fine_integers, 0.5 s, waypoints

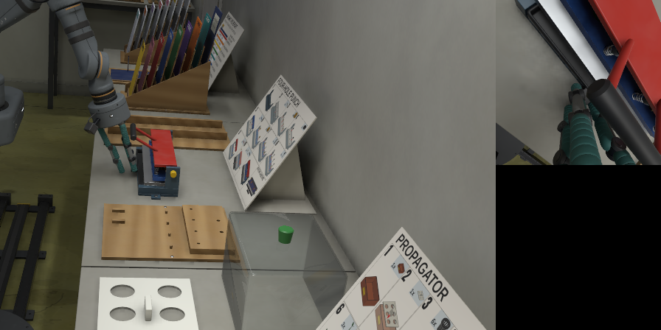R 449 34 15, 35 3 -93, 93 10 36, 29. Base. Camera 380 -1804 742, 20 91 -35, 98 -17 12
44883,3404,1545,19191,21285,3816,2893,0,0,0

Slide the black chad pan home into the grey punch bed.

44713,3370,1658,19065,21344,3882,4393,5,9,0
